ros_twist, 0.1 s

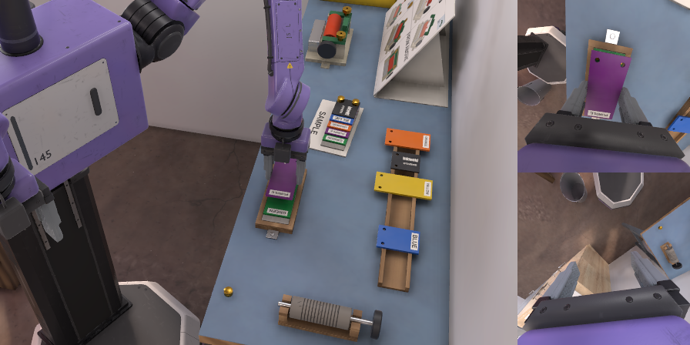R 361 -223 392, 0 0 -100, 0 100 0, 94. L 317 360 64, 0 0 -100, 87 50 0, 57. Base. Camera 905 -367 1018, -47 52 -71, 74 67 0

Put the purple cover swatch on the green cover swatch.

right_twist: {linear: {x: 0.000, y: 0.000, z: 0.000}, angular: {x: 0.00, y: 0.00, z: 0.00}}
right_gripper: {position: 0.094}
left_twist: {linear: {x: 0.000, y: -0.001, z: -0.021}, angular: {x: 0.00, y: 0.00, z: 0.00}}
left_gripper: {position: 0.047}
cmd_vel: {linear: {x: 0.000, y: 0.000}, angular: {z: 0.00}}
